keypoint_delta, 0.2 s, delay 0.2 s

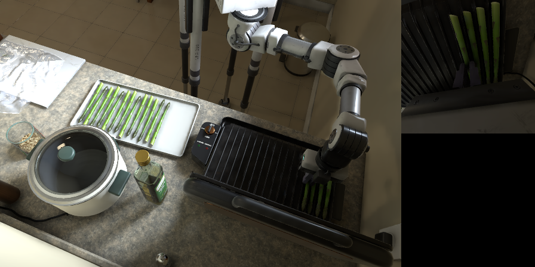R 346 754 273, -2 100 -5, 94 0 -34, 9. Base. Camera 1756, 3 87 49, 100 -3 0

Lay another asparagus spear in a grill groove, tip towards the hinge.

R500508500496499502504499499 B500500500
